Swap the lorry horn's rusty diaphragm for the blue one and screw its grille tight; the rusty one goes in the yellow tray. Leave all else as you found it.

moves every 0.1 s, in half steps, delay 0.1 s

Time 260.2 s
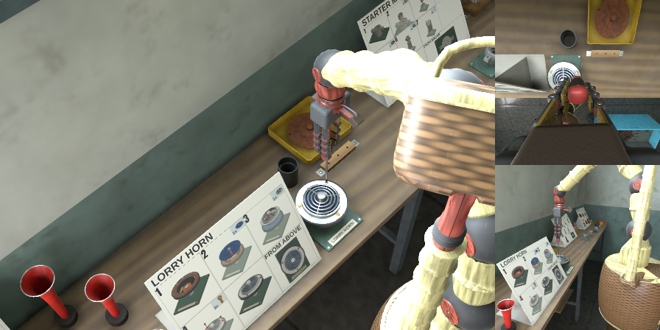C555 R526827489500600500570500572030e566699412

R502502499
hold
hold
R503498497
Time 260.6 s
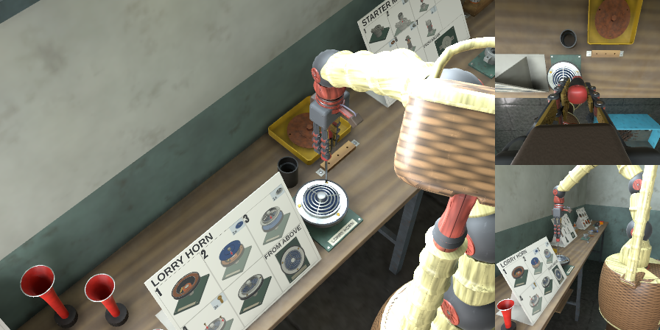C555 R526827489501600500570500572030e566700412

R505492497
hold
hold
hold
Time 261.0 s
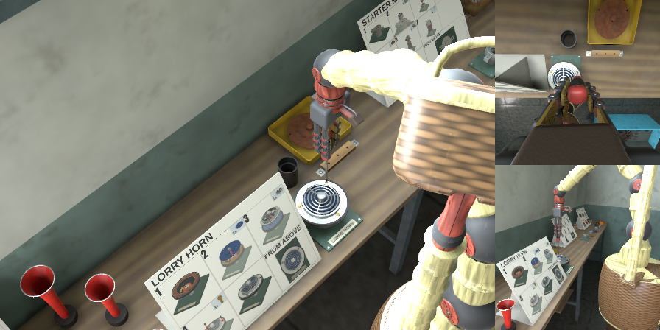C555 R526826489500600500570500571030e567699411

hold
R502500499
R502506499
hold
hold
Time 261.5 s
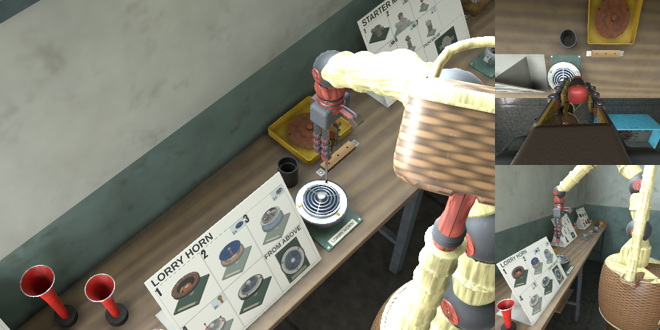C555 R526828489500600500570500571030e566699412

hold
R503498497501544502500
R503498497501590502500
R503498497501606502500
R504498499501606502500
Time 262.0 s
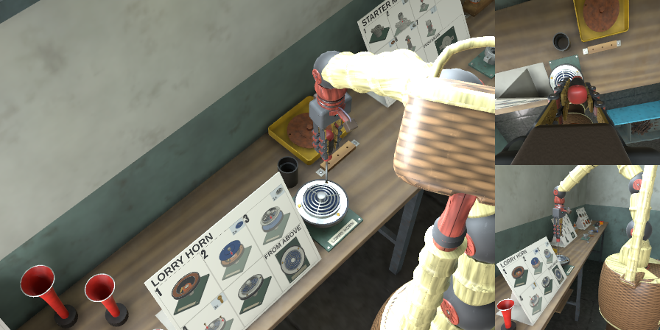C555 R526828489500600500593500536030e567699411

R504498499501608502500
R502498499501608502500
R502498499501608502500
R501500498501608502500
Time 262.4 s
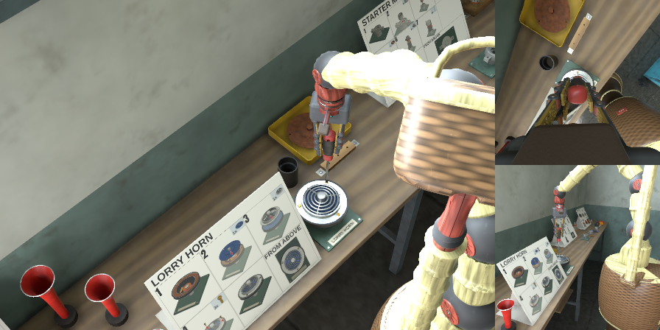C555 R527828489501600500591499458030e566700411

R503500497501608502500
R503500497501606502500
R502500499501606502500
R502500499501608502500
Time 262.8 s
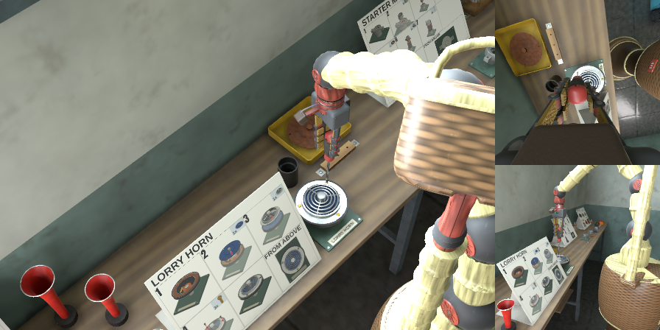C555 R527828489501600500543499410030e566700411

R502500499502608501500
R501500498502608501500
R502500499502608501500
R502498499502600501500
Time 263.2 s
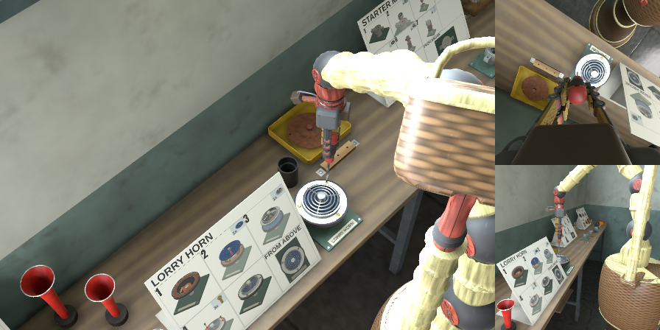C555 R526828488501600500456500410030e566700411

R504494499501558502500
R504488499502508501500
R504486499502454501500
R502488499502414499500
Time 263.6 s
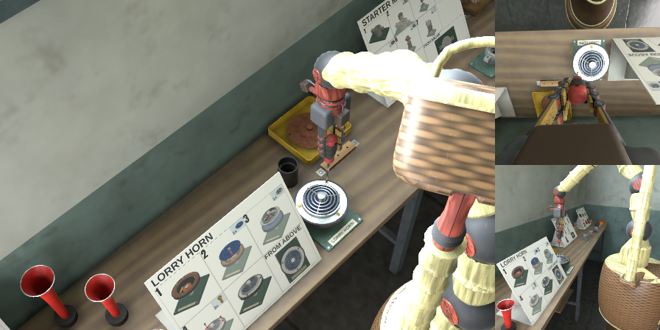C555 R527827488500600500432500426030e567699410

R502494499500396500500
R502498499500394500500
R504496499500396500500
R504496499500396500500
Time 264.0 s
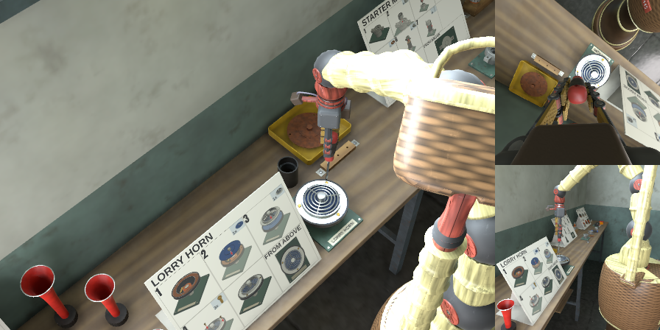C555 R526827489500600500502500400030e567699410

R504496499500394500500
R504496499500394500500
R502496499500394500500
R502496499499394498500
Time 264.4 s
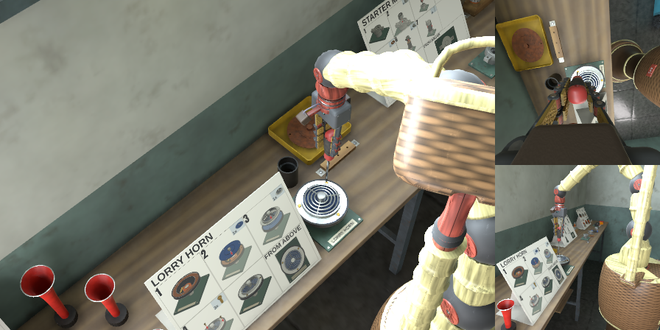C555 R527826489500600500572500431030e567699410

R501498498499396498500
R502496499500396500500
R504496499500394500500
R504496499500394500500
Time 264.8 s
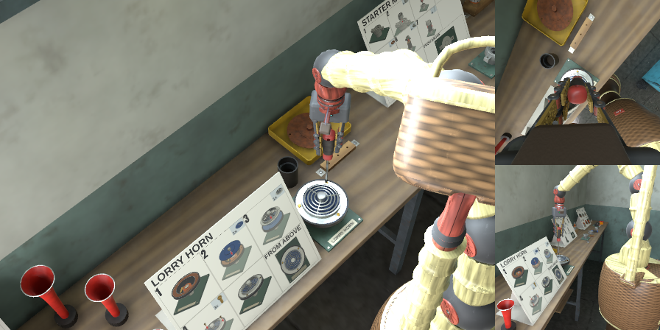C555 R526826489500600500600500502030e567699411

R504496499500394500500
R502496499500402500500
R502496499500438500500
Re494496508
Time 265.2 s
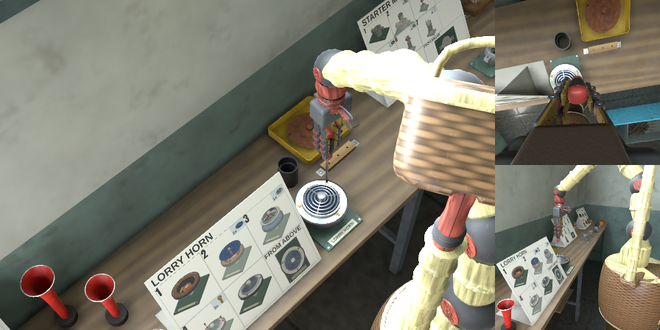C555 R527826489500600500573500568030e567699411

hold
hold
R503498497500498500500
hold
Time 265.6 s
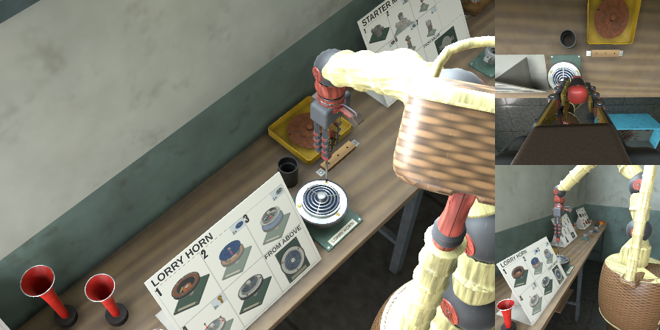C555 R526826489500600500570500571030e567699411

R503500497
R502504499
R502506499
hold
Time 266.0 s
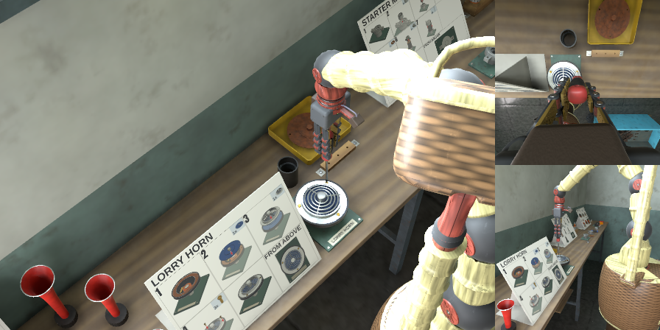C555 R526827489500600500570500572030e566699412

hold
R503496497
R503492497
hold
hold
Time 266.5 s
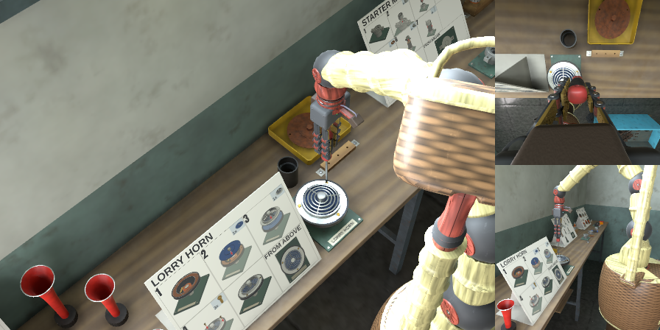C555 R526827489500600500570500572030e567699411

hold
hold
R502500499
R501506502
hold
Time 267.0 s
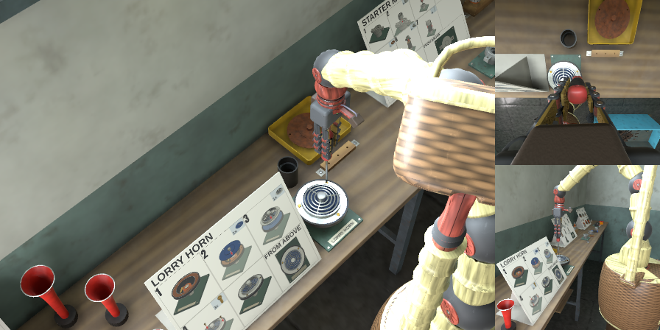C555 R526827489500600500570500571030e566699412

hold
hold
R503498497502542501500
R503498497502584501500
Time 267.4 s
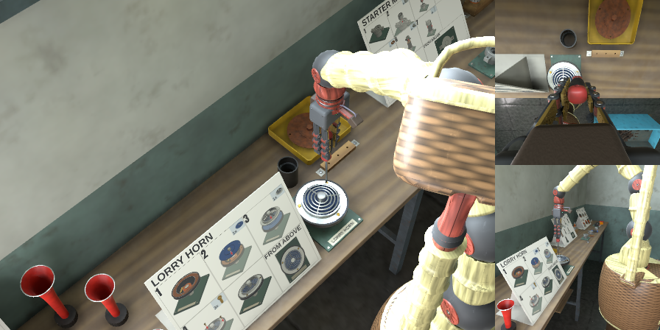C555 R526828489501600500572500569030e566699412

R504500499501600502500
R504500499501602502500
R504500499501604502500
R503500497501598502500
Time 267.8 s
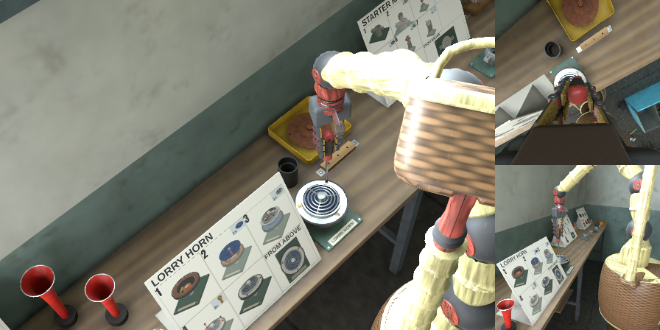C555 R526828489501600500600499504030e566699412

R503500497501564502500
hold
R504500499
hold
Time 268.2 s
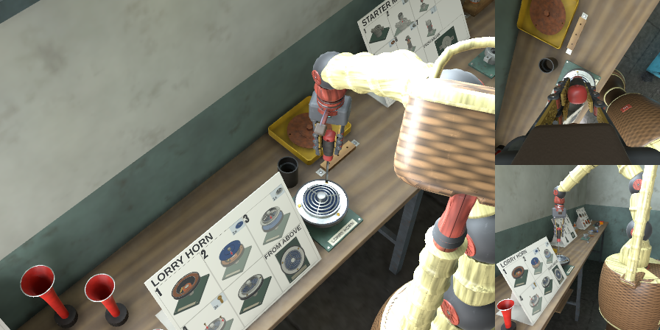C555 R526828489501600501595499469030e566699411

R504498499
R504486499501498502500
R501472496501484502500
R491454488500452500500
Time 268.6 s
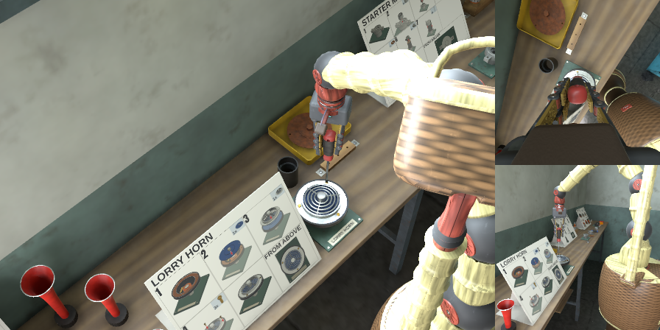C555 R527827489500600500596500471030e567699410

R478452473500422500500
R459470457500410500500
R446490446500408500500
R442500445498408501500
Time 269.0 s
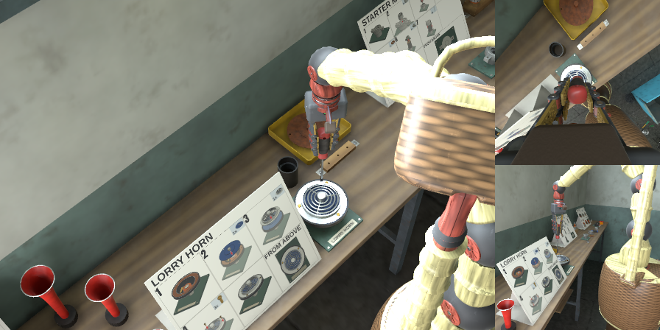C555 R520820482500600501596500526030e566696404

R447502448497408503500
R460506459497408505500
R473508470499408504500
R489508482501406502500
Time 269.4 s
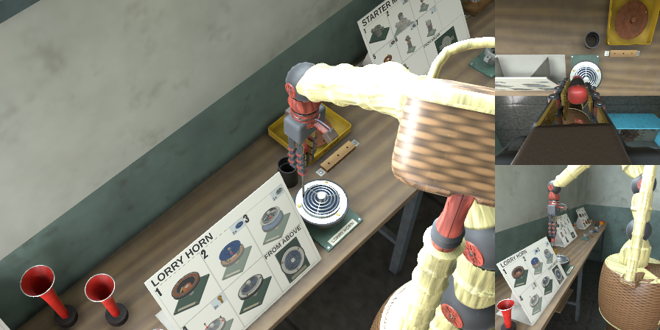C555 R509821473499600499564501577030e564696402

R498506494501414502500
R504504499501446502500
R504500499
hold
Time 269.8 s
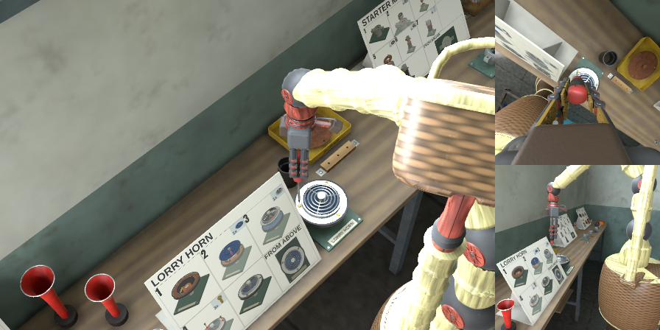C555 R508823471498600498512502599030e563697402

R501494498500500500500
hold
hold
hold
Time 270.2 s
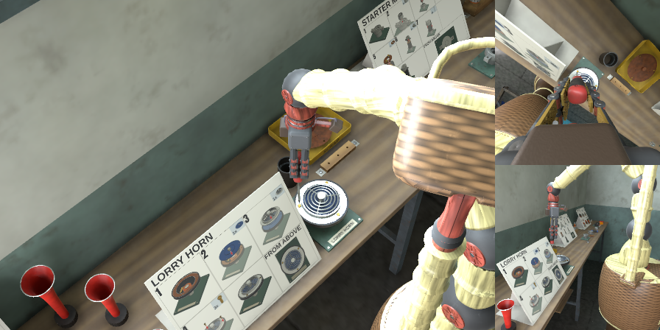C555 R507823471498600498510502599030e563697402

hold
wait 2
R504508499
R504516499
R504512499
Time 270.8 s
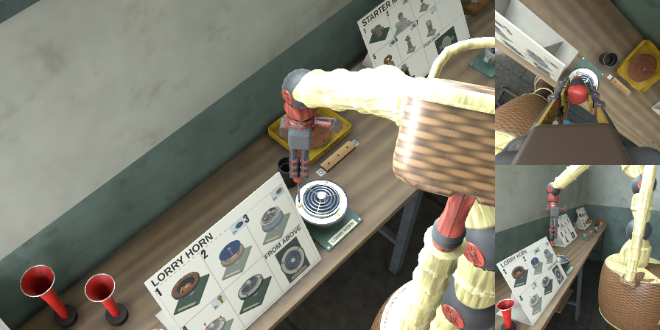C555 R508824471498600498511502599030e563697403

R502500499
hold
hold
R502500499
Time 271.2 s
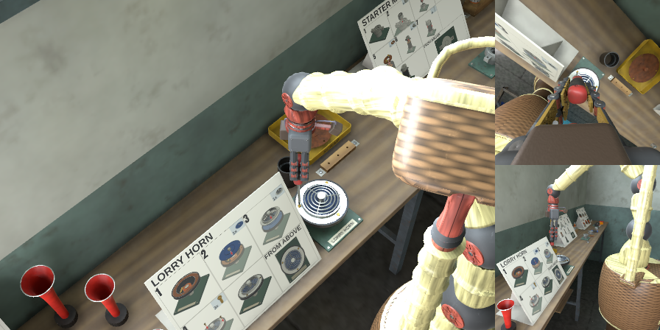C555 R508826471498600498511502599030e562698403

R502506499
hold
R502500499
hold
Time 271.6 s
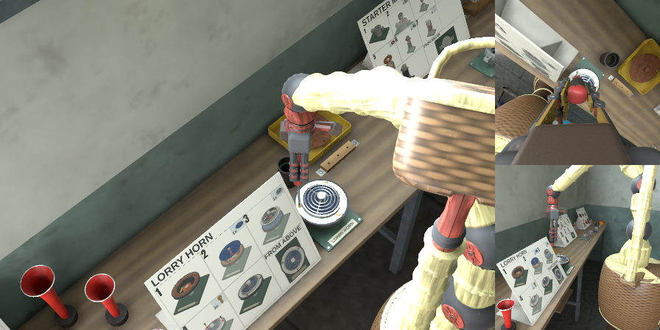C555 R507827471498600498511502599030e562698404

hold
R504498499500546500500
R504498499500590500500
R504498499498608501500
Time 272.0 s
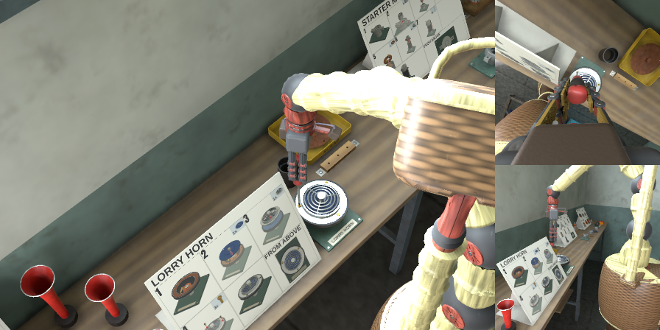C555 R508827471498600498542502591030e562698404

R504498499498610501500
R504498499498610499500
R504498499498610499500
R503498497498610501500
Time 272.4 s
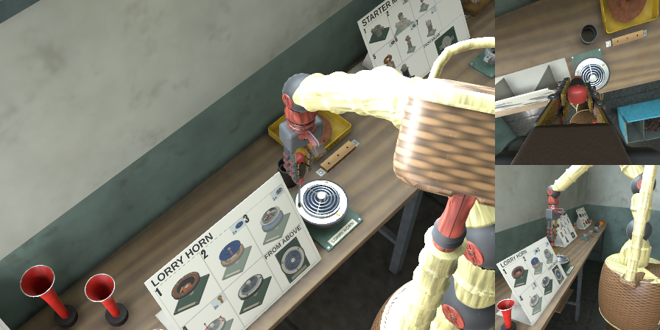C555 R508827472499600498595502531030e562698404

R503500497498610501500
R503500497498608501500
R502500499498608501500
R502500499498610501500
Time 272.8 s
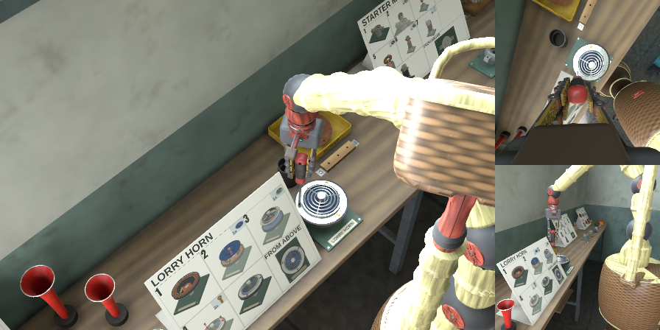C555 R508827471499600499588501452030e562698404

R502500499498610501500
R502500499498610501500
R501500498498610501500
R501500498498610501500
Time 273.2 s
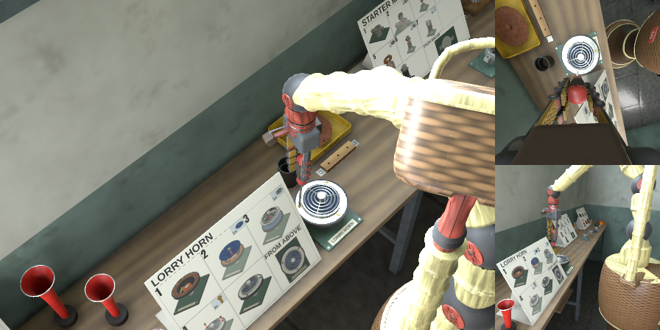C555 R508827471499600498525498403030e562698404

R501500498500610500500
R502500499500610500500
R502498499500602500500
R502494499501558502500
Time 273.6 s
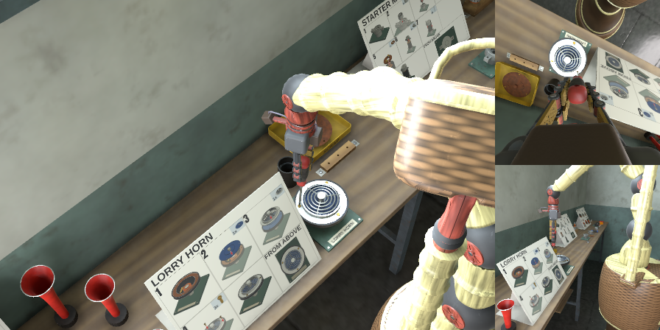C555 R508827471499600498448498415030e562698404

R504488499501506502500
R502486499502452501500
R502490499503414503500
R504496499502398501500
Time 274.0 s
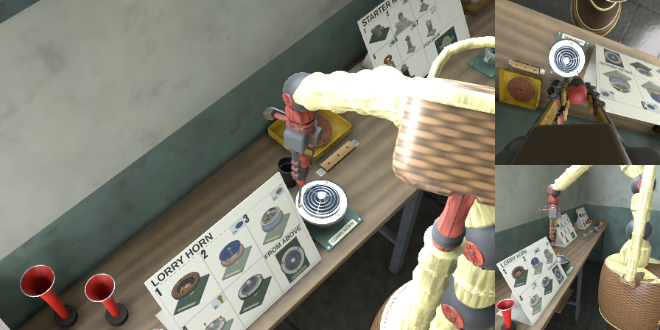C555 R508826471498600499472498404030e563697403

R504496499502396501500
R502496499502394501500
R504496499501394502500
R504496499501396502500
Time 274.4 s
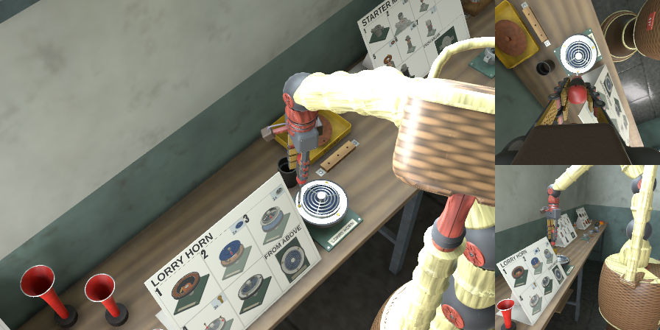C555 R508826471498600498548500413030e563698403

R502498499502396501500
R502498499502394501500
R504496499502394501500
R504496499502394501500
